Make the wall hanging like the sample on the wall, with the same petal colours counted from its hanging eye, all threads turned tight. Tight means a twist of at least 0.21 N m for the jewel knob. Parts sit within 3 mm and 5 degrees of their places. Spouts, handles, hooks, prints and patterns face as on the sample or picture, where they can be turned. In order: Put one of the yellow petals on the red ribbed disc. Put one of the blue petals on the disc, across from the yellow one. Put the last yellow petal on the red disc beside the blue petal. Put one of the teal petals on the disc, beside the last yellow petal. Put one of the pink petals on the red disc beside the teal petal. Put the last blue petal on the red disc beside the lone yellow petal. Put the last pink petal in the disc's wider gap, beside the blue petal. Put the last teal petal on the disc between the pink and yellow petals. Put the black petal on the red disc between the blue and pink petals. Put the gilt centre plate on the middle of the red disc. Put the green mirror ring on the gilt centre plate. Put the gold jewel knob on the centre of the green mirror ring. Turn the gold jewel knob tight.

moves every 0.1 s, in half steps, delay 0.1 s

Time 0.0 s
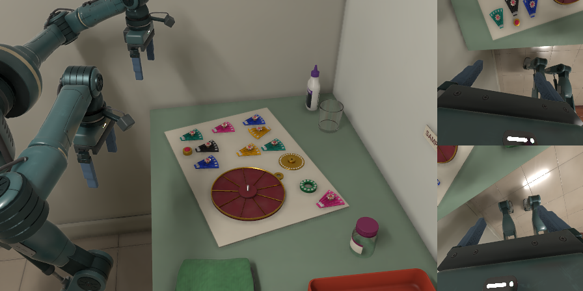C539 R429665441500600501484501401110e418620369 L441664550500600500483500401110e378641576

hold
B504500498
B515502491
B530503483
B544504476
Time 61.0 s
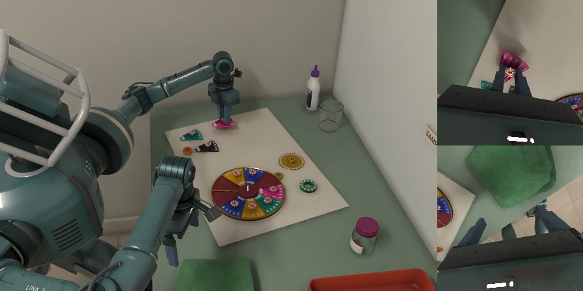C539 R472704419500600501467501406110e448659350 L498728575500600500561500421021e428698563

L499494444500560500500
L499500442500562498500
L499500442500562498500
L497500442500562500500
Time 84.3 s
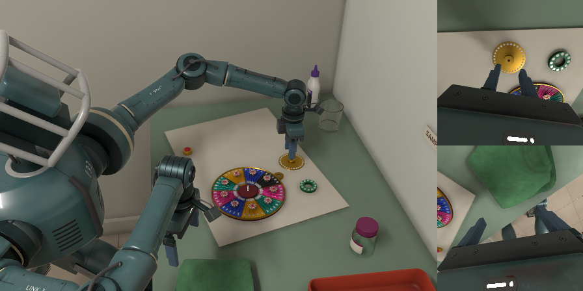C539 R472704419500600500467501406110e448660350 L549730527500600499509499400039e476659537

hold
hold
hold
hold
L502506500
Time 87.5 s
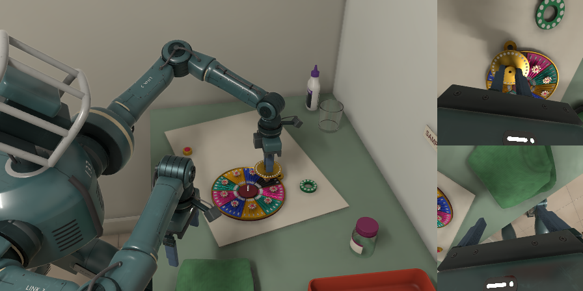C539 R472704419500600501467501406110e448660350 L527728506500600500510500400023e465652544

L442504447
L462506464
L481506481
L494504494
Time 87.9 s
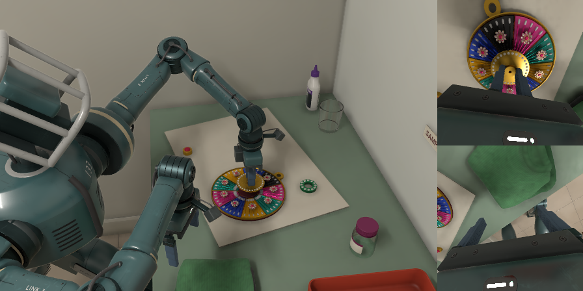C539 R472704419500600501467500406110e448660350 L514729494500600500510500400023e463650545

hold
L500500500500498500500
hold
hold
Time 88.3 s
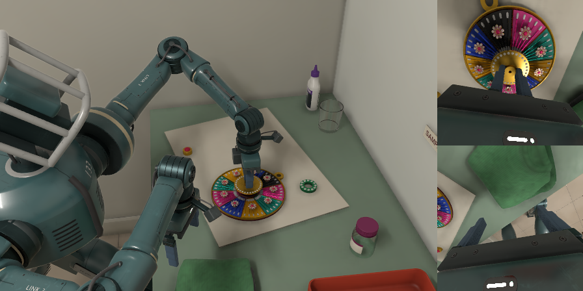C539 R472704419500600500467501406110e448660350 L513729493500600500510500401023e463650545

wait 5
L500502502500502500500
L500504502
L500506500
L500508500
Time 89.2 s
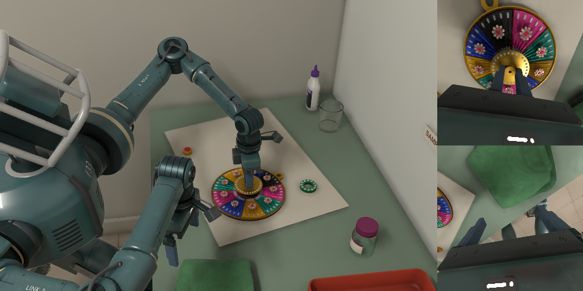C539 R472704419500600501467501406110e448660350 L513730493500600500510500400023e463650545

L500508500
hold
L500502500
hold
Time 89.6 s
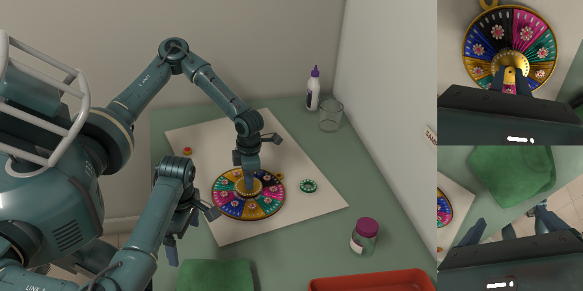C539 R472704419500600501467501406110e448660350 L513731493500600500510500400023e464650545

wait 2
L500502500
L500508500
L500516500
L500520500
L500516500
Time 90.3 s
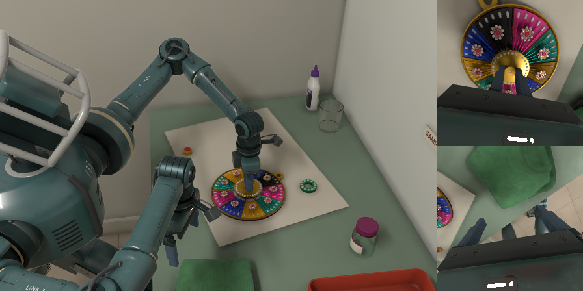C539 R472704419500600501467501406110e448660350 L513733493500600500510500400023e464651544

L500510500
hold
L500502500500500500514
hold
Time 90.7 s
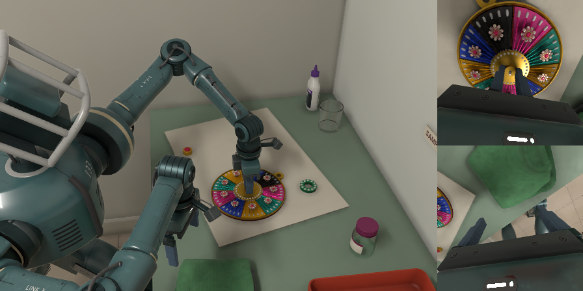C539 R472704419500600501467501406110e448660350 L513735493500600500510500400023e465651544

hold
hold
hold
hold
L500494500
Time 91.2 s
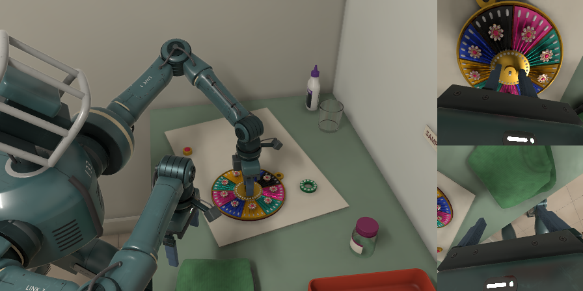C539 R472704419500600501467501406110e448660350 L513735493500600500510500400037e465651544

L500488500
L500476500
L502468500
L518474503
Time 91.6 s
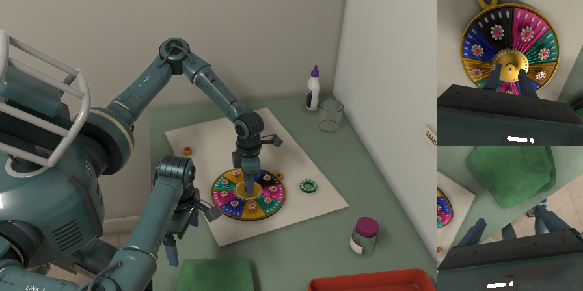C539 R472704419500600501467501406110e448660350 L514732493500600500510500400037e464650544

L540484506500500498530
L570494507500500496500
L594498509500500494500
L606498511500500494500
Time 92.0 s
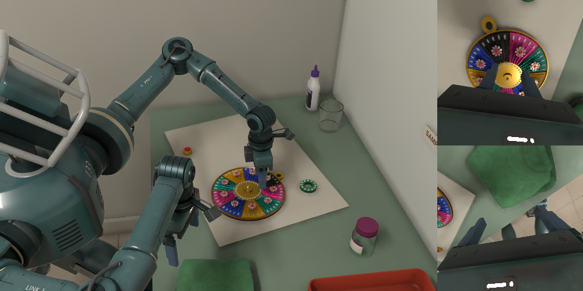C539 R472704419500600500467501406110e448660350 L525729495502600500510500400054e467649541

L608498511500500494500
L610502511500500494500
L604506511500500492500
L582510510
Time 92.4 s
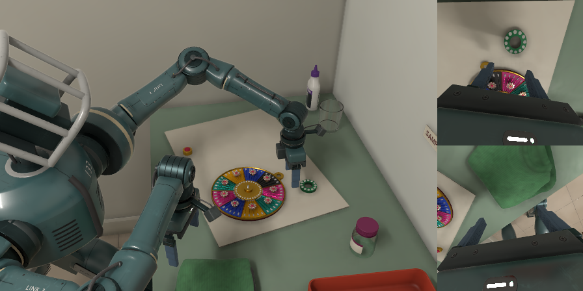C539 R472704419500600500467500406110e448659350 L549729497506600500510500400067e478650529

L554512507502500496500
L528510503
L510506500
hold
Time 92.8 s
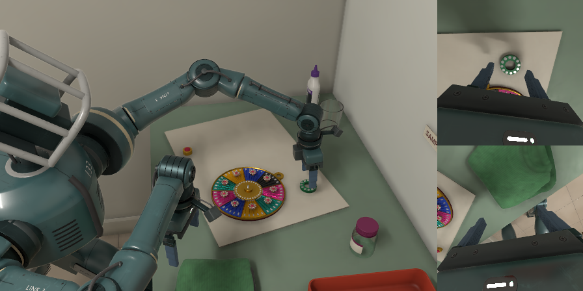C539 R472704419500600500467500406110e448660350 L559732498508600501510500400067e485655520

L500502500
hold
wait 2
L500506500
L500514500
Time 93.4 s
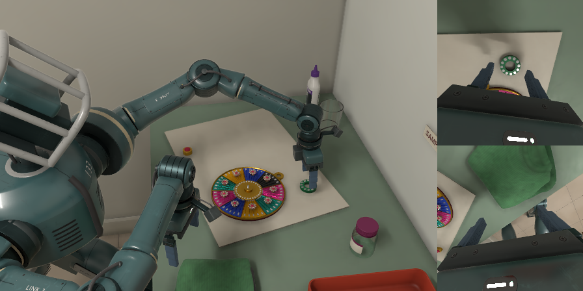C539 R472704419500600501467501406110e448660350 L559732498508600501510500400067e485655520

L500528498
L500536498500500500495
L502528498
L502518500
